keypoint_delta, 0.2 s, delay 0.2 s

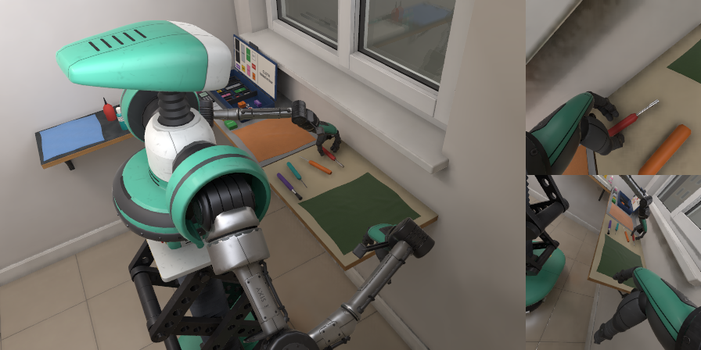R 194 843 639, 1 100 1, -20 -1 98, 96, tips 15 -12 123, 23 106 124, 6 106 125, -10 40 66, -21 39 60. L 141 936 1212, 0 100 0, -89 0 -45, 33, tips 15 -22 124, 23 -71 126, 6 -71 126, -10 -40 66, -22 -39 60. Base. Camera 956, -7 65 76, 99 10 0

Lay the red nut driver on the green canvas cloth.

R500500500t500500500i500500500m500500500l500500500 L500507500495500499503500503t500500500i500501500m500500500r500500501l500500500
